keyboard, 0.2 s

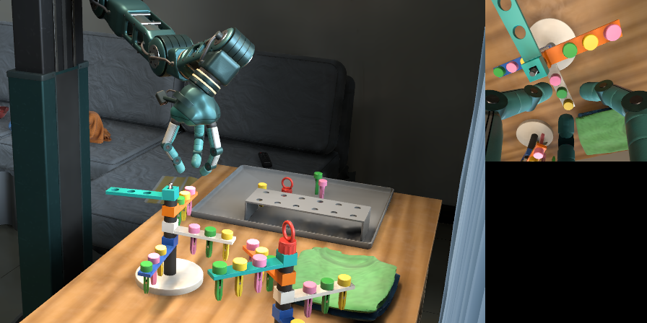R -77 455 1313, -2 100 1, 92 2 39, 36, tips 0 -26 152, 22 13 152, -23 13 152. Base. Camera 702, 1 32 95, 100 -5 0

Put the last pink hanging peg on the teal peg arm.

> d41 f11 w22 q7
